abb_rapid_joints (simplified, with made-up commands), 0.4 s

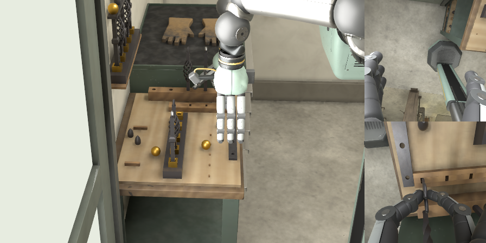R joints 75 74 -105 116 -61 -18 129, 397 -377 966, 8 1 -100, 100 -2 8, 0, tips 0 -10 144, 23 101 131, 0 8 145, -23 99 132. L joints 154 58 -142 127 -78 27 -123, 408 337 1269, 0 0 -100, 0 -100 0, 126, tips 0 76 145, 23 -74 147, 0 -74 147, -23 -74 147. Torso joints 924. Base. Camera 479 1578 2025, 3 -85 -52, -100 -3 -1
T_ROB_R: MoveAbsJ [75.0,73.7,-105.1,115.6,-60.5,-18.4,128.8], v10, fine, tool0;
T_ROB_R: g_MoveTo 0.0;
T_ROB_R: Set_thumb [0.0,-9.6,144.0];
T_ROB_R: Set_index [23.0,100.8,130.6];
T_ROB_R: Set_middle [0.0,8.1,145.1];
T_ROB_R: Set_ring [-23.0,99.1,132.1];
T_ROB_L: MoveAbsJ [154.2,57.6,-142.0,126.8,-77.8,27.5,-122.7], v10, fine, tool0;
T_ROB_L: g_MoveTo 126.1;
T_ROB_L: Set_thumb [0.0,75.7,144.9];
T_ROB_L: Set_index [23.0,-74.1,146.5];
T_ROB_L: Set_middle [0.0,-74.1,146.5];
T_ROB_L: Set_ring [-23.0,-74.1,146.5];
Set_torso [923.5];
Set_base [0.0,0.0,0.0];

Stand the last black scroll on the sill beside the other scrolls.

T_ROB_R: MoveAbsJ [78.2,61.9,-102.3,110.4,-67.9,-16.2,137.3], v200, fine, tool0;
T_ROB_R: g_MoveTo 0.5;
T_ROB_R: Set_thumb [0.0,8.7,133.9];
T_ROB_R: Set_index [23.0,90.4,138.8];
T_ROB_R: Set_middle [0.0,-18.9,129.6];
T_ROB_R: Set_ring [-23.0,88.9,139.7];
T_ROB_L: MoveAbsJ [154.2,57.5,-142.0,126.6,-77.7,27.5,-122.7], v10, fine, tool0;
